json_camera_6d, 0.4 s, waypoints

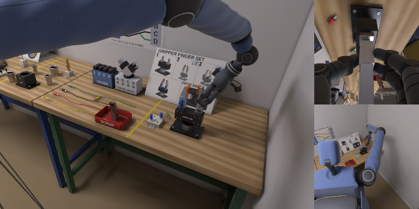R 202 -22 952, -51 61 60, -41 44 -80, 21, tips 0 -23 176, 15 20 178, -15 21 178. Base. Camera 673, 5 -84 -54
{"arm": {"position": [0.202, -0.022, 0.952], "rotation": [0.756, 0.654, -0.030, -0.414, 0.442, -0.796], "gripper": 0.021, "thumb": [0.000, -0.023, 0.176], "index": [0.015, 0.020, 0.178], "middle": [-0.015, 0.021, 0.178]}, "base": [0.000, 0.000, 0.000]}

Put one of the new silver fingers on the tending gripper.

{"arm": {"position": [0.200, -0.011, 0.959], "rotation": [0.756, 0.654, -0.030, -0.415, 0.444, -0.794], "gripper": 0.006, "thumb": [0.000, -0.005, 0.169], "index": [0.015, 0.004, 0.172], "middle": [-0.015, 0.005, 0.172]}, "base": [0.000, 0.000, 0.000]}
